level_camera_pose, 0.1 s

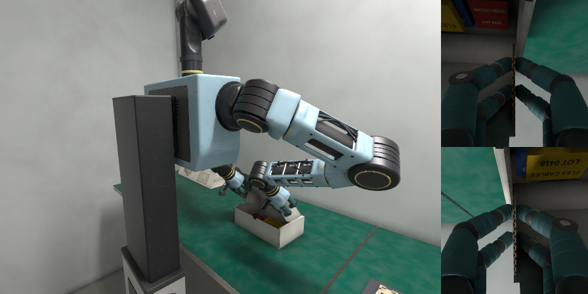R 238 383 767, 52 74 42, -60 -3 80, 0, tips 19 -7 130, 19 7 131, -19 7 130, -19 -7 131. L 103 383 936, 52 74 42, -64 3 76, 0, tips 19 6 130, 19 -8 130, -19 -7 131, -19 6 130. Base. Camera 1337, 0 19 98, 100 2 0
R559596442552574542440497580000t500500500i500500500m500500500r500500500 L526596484552574542436503576000t500500500i500500500m500500500r500500500 B500500500

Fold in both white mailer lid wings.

R560596442552574542440498580000t500511495i500483491m500483491r500517491 L526596484552574542436502577000t500488494i500517491m500518491r500483491
